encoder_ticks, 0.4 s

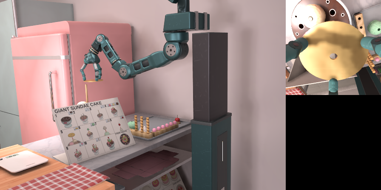R joints -4 64 79 22 -107 160, 643 80 377, 0 1 -100, -79 -61 0, 97, tips 0 -54 153, 50 29 152, -51 30 152. Torso joints 751. Base. Camera -756 1314 563, 62 -76 -16, -78 -63 -4
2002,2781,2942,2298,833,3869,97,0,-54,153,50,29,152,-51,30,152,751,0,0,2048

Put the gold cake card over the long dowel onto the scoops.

1950,2804,2856,2264,903,3875,82,0,-35,150,25,15,149,-26,16,149,751,0,0,2048
